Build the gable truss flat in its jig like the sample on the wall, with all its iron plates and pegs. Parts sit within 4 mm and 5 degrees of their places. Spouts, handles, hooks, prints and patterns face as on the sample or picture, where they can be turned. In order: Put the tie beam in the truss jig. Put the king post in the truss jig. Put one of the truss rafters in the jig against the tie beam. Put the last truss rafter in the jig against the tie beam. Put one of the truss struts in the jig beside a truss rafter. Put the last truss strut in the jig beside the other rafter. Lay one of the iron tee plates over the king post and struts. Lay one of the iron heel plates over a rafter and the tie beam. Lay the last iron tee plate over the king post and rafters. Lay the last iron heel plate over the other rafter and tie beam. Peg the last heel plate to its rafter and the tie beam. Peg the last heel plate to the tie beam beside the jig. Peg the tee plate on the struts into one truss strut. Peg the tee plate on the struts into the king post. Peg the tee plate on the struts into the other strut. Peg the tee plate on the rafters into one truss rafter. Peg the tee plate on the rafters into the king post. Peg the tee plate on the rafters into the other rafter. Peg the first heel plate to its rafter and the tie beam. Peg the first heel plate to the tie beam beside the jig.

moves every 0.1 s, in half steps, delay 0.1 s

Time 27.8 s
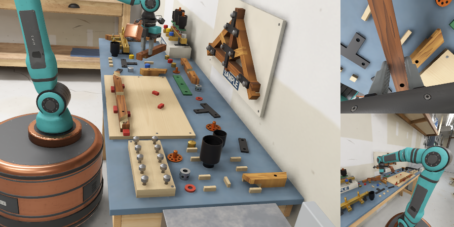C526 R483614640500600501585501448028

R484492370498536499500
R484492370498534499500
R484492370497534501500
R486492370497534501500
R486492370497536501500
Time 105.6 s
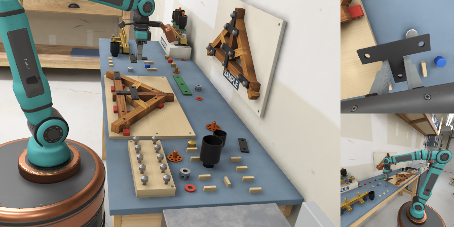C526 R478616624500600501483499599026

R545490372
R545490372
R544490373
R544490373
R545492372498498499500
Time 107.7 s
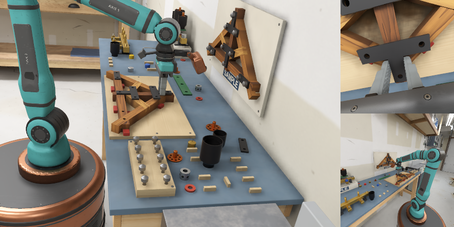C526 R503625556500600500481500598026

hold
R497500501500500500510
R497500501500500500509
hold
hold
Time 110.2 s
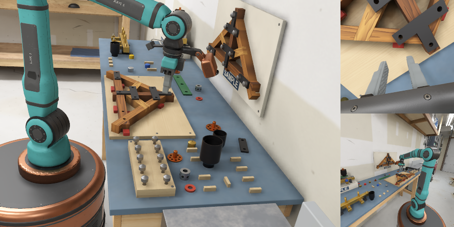C526 R508613536495600507523494597035

R563500435504544506500
R563500435504542506500
R563500435506542506500
R565500436506544506500
R563500435506544506500
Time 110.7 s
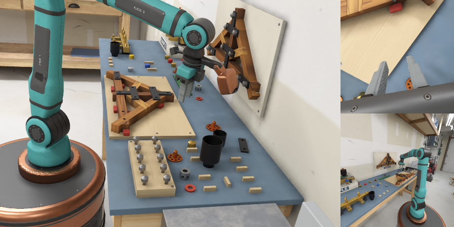C526 R525614520493599515558492581035

R565500436504544506500
R565500436504544506500
R565498436504544506500
R565500436506544506500
R565500436506542506500
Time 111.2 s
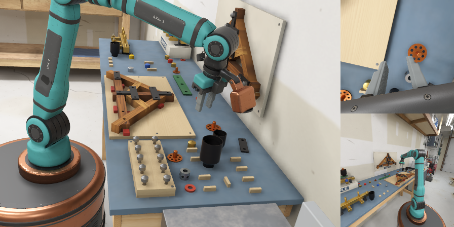C526 R540614505494597522583493555035

R565500436506542506500
R563500435506544506500
R565500436506544506500
R565502436506544506500
R566508438506544506500
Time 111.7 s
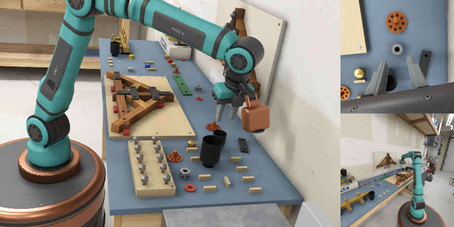C526 R554615492497596528596495527035

R564516444504542506500
R556528456505536504500
R545538469503530503500
R528542486503520503500
R515536499
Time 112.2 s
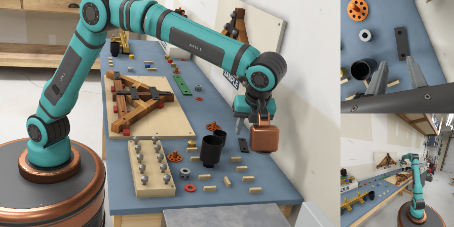C526 R569621479502595532600500494035

R504522506
hold
hold
hold
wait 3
R496494501
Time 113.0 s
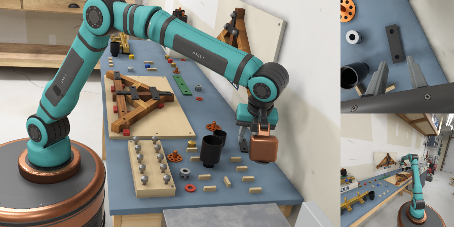C526 R570626480502595533600501492035

hold
hold
hold
R498506506
R499516510
R499530515
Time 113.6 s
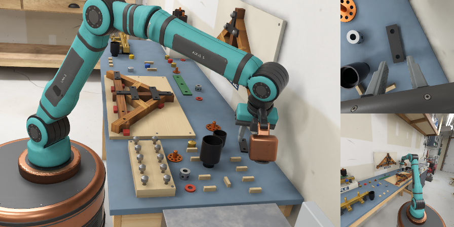C526 R570626480502595533600501492035

R499538515
R499536515
R500528513
hold
R499504504
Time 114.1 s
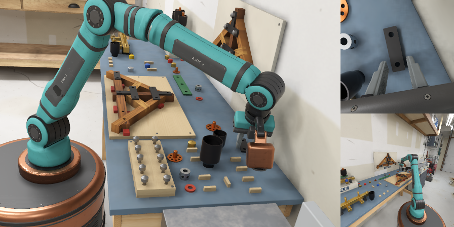C526 R570634483502594533600501492035

hold
R497498501501502498466
hold
R497496501
hold
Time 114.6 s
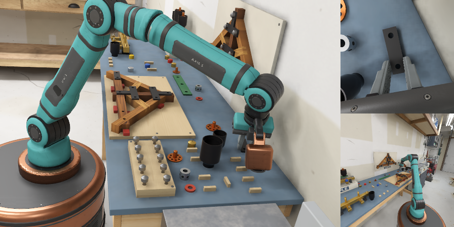C526 R570634483503594533600500491024

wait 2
R497484501
R497466501
R496438501
R491416501
R468408506500496500500
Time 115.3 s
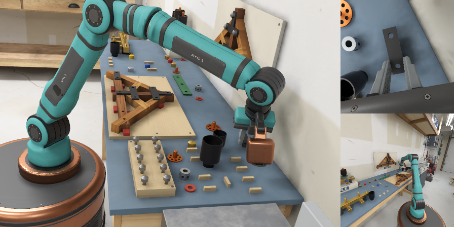C526 R570626483503594533600500491024

R441414511500494500500
R409434517500492500500
R387450522500492500500
R373468524500490500500
R369480524500490500500
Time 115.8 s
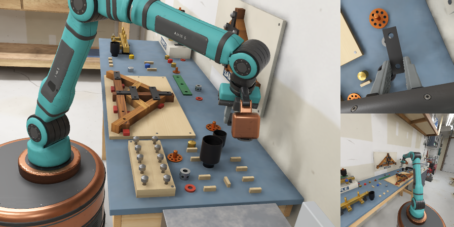C526 R554613486502594533600500496024

R369490524499490502500
R367494524499490502500
R366496526499488502500
R367496524500488500500
R367496524500488500500
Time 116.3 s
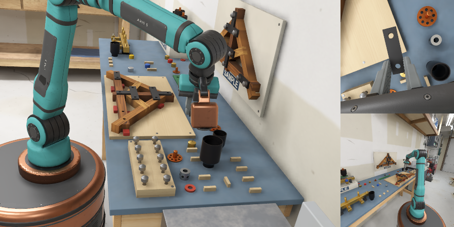C526 R521611492499594533600500505024

R367498524500490500500
R367498524499490502500
R369500524499490502500
R369506524499488502500
R373516524500490500500
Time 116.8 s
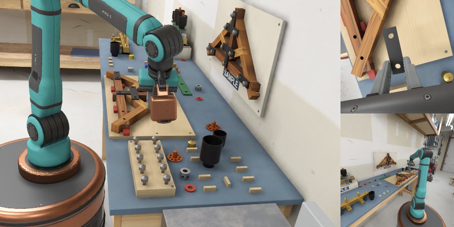C526 R491612497496595532599500513024

R389534521500490500500
R412548516
R446550509
R475540504499498502500
R493522502
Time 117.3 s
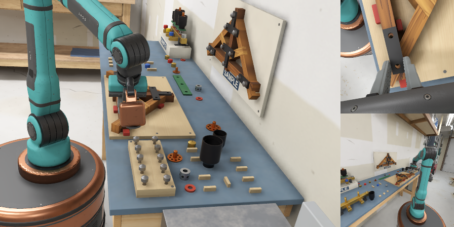C526 R474621500494594532598500518024

R497508501500498500500
hold
hold
hold
R498500499
R498504499
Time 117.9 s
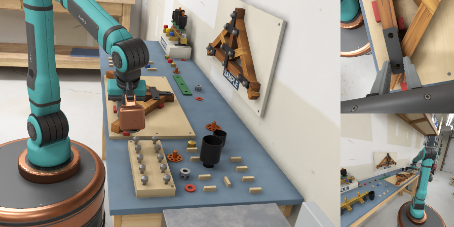C526 R474623500494594532598500519024

R497506501
R499506502
hold
R497502501500500500510
R497500501500500500509
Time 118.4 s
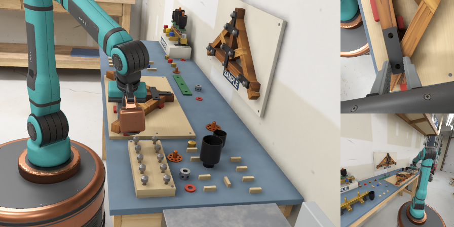C526 R474624500494594532598500519029

hold
hold
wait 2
R499484496
R500472487498500499500
R507452467494500498500
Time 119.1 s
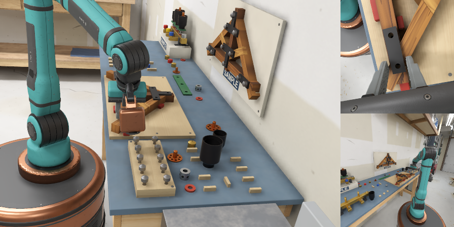C526 R474623500494594532598500519033

R515442444486500497497
R530448413476500496500
R539466393466500495500
R544492386462500493500
R541516394462500493500
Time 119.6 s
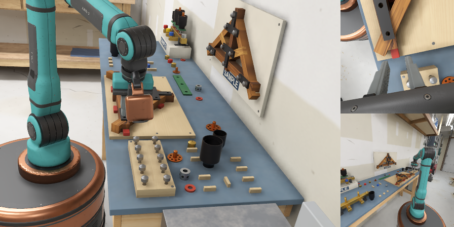C526 R481614480497599514598500519030

R529540421472500495500
R517556451482500496500
R508556477491500497500
R501542492
R500522500
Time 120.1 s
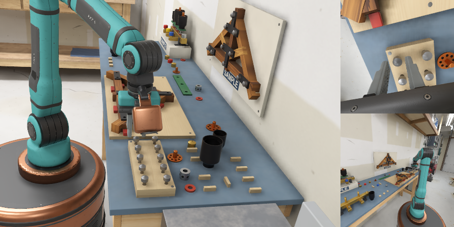C526 R486625469500600500598500519030

hold
hold
R497498501
hold
R497498501500500500471
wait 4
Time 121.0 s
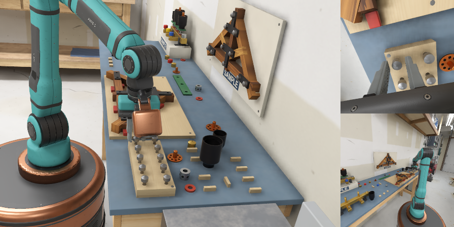C526 R486626469500600500598500519024

hold
R497496501
R497486501
R497474501
R496450505
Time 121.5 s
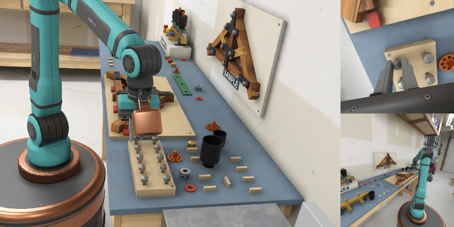C526 R486625469500600500598500519017

R494432513
R484422533
R476426557
R465442583
R460456598
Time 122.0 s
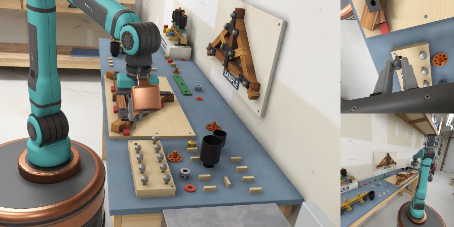C526 R484611476500600500598500519017

R458476604
R460494598
R468518580
R476536557
R487540531
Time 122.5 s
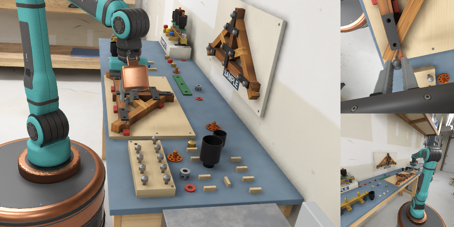C526 R475610497500600500598500519017

R494534513
R497520503
hold
hold
hold
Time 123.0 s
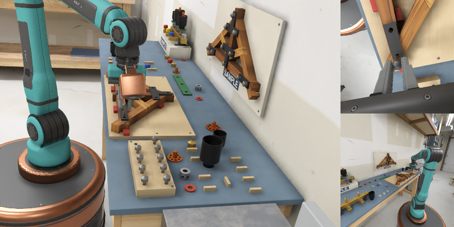C526 R474615499500600500598500519017

R498500499501500498500
R498504499
R497508501501500496500
R497514501501500498500
R497516501
R498518499
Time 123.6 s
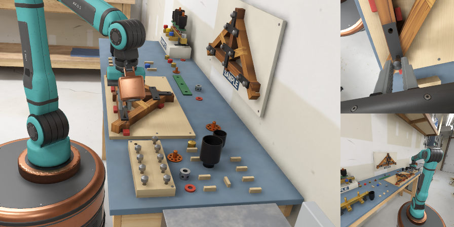C526 R474617499501600501598498519017

R498516499
R497514501
hold
hold
hold
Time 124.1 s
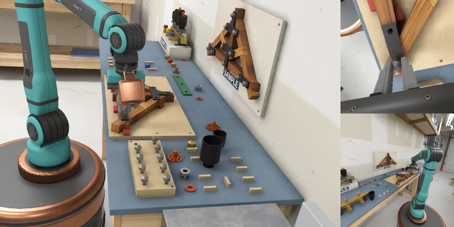C526 R474619499501600500598499518017

R497504501500500500510
R497500501500500500506
R498492499
R498480499
R498476499499500502500
R498478499
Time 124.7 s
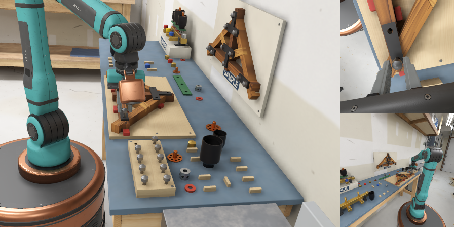C526 R474618499501600500598499519023

hold
R497492501
R497496501
R497496501500500500488
hold
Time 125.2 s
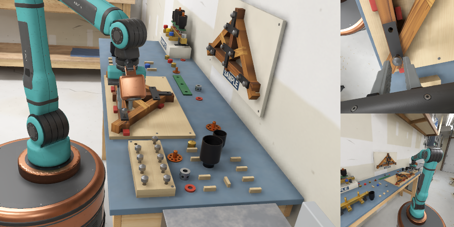C526 R474616499500600500598500519023

hold
hold
R497500501
R497506501
R497516501
R498526499
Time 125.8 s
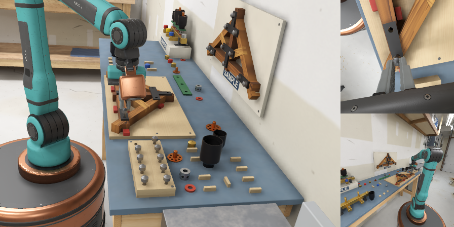C526 R474617499500600500598500519011

R498536499
R500546500
R497546501
R497538501
R497530501
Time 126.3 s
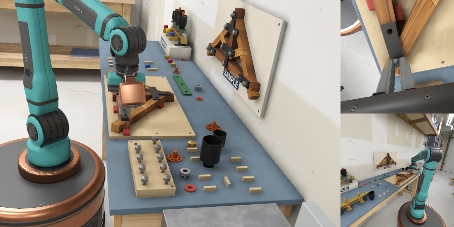C526 R474621499500600500598500519012

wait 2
R497516501
R498500499
R504472495
R511444487
R531434464
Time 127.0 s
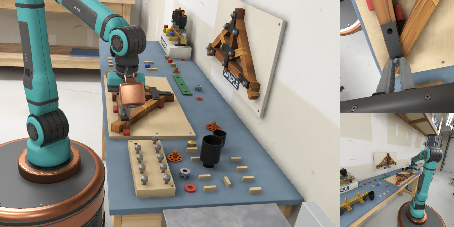C526 R475619498500600500598500519011

R551444439500500500520
R571470417
R583492406
R583516406
R577536412
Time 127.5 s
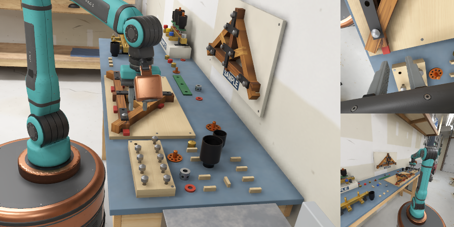C526 R487611485500600500598500519031

R556554435
R535566459
R515558482
R504544495
R498524499
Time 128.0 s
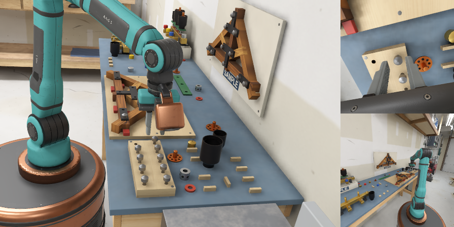C526 R499623471499600501598500519031

hold
hold
hold
R497498501500500500470
hold
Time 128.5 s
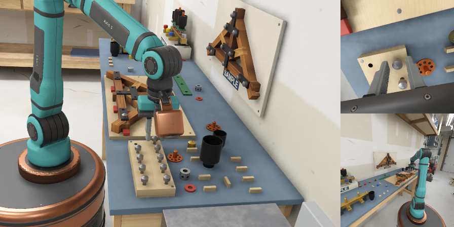C526 R499626471500600500598500519021

hold
hold
R499496502
R499486502
R497470501
R494448506
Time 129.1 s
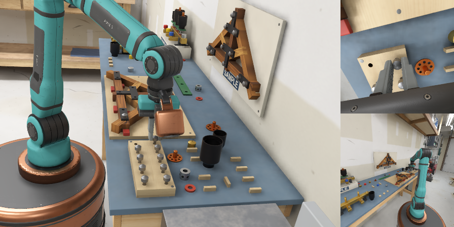C526 R500624471500600500598500519017

R488430515
R474424538
R457430561
R441444585
R432458597
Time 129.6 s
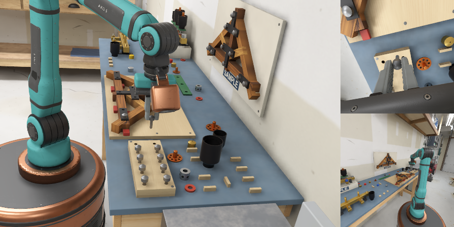C526 R493610481500600500598500518017

R429470602
R429480602
R430492603
R431506601
R441524585
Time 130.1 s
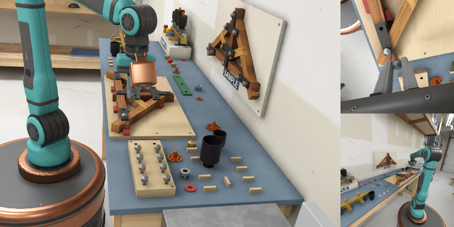C526 R478606504500600500598500518017

R455538563
R475542536
R488536517
R496522505
hold
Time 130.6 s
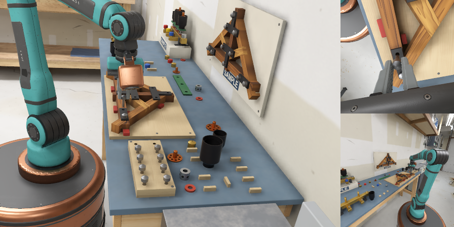C526 R472615512500600500598500518017

hold
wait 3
R498500499
hold
hold
hold
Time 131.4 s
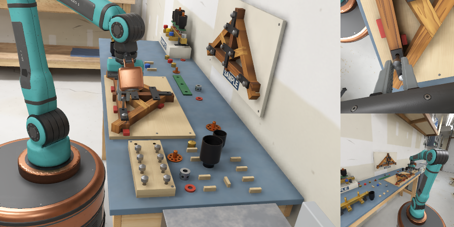C526 R472615512500600500598500519017

R498500499
R498504499
R498510499
R497514501
R497518501
R497518501
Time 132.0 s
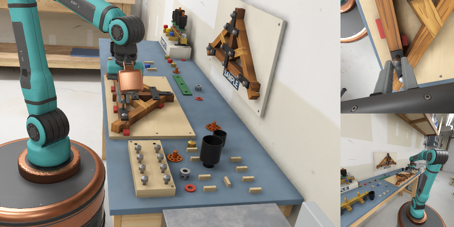C526 R472618512500600500598500519017

R498516499
R498514499
hold
hold
hold
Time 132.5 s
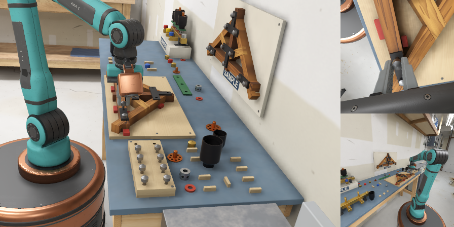C526 R472619512500600500598500519017

R497506501500500500510
R497500501500500500506
R498492499
R498480499
R498478499
R498478499
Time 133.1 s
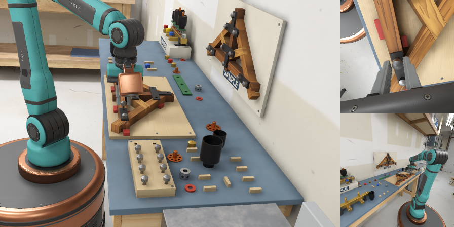C526 R472618512500600500598500519023

R500484500
hold
hold
hold
R497498501501500498488
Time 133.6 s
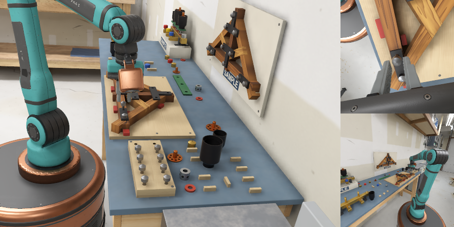C526 R472616512500600500598500519023

hold
hold
hold
R498502499
R498510499
R498522499
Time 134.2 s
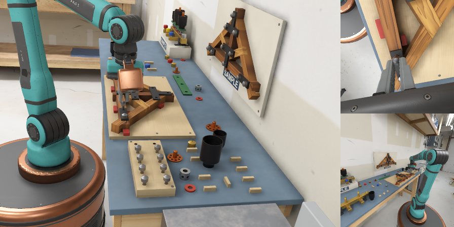C526 R472616512500600500598499519011

R498532499
R498542499
R498546499
R497540501
R497532501
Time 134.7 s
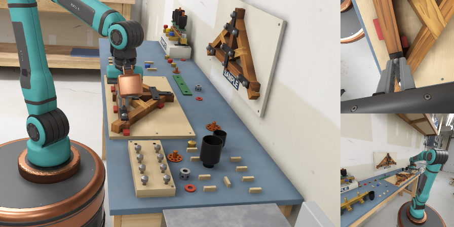C526 R472621512501600500598499519011

R497532501
hold
R497532501501500503500
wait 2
R497520501
R498504499
R499480496
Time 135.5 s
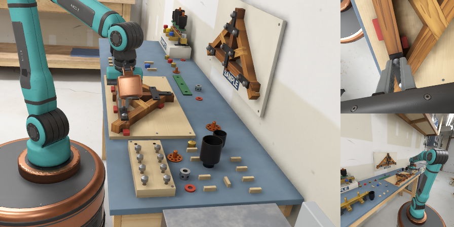C526 R472621512501600500598499518012

R503454486
R511438457
R519442428500500500520
R526462401
R531478386
